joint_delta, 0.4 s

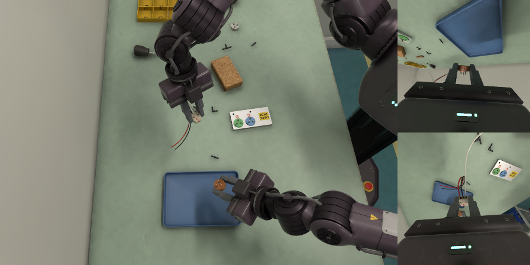R joints -6 130 -4 104 -48 50 51, 446 -392 980, 9 34 -94, -96 27 0, 21. L joints 106 3 -115 81 -18 15 105, 522 -232 915, 11 -73 -67, 98 18 -3, 28. Torso joints 624. Base. Camera 695 -147 1674, -29 -27 -92, -68 74 0

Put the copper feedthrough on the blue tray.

R376502450317543567375479 L471382473377434456570473 B500500500
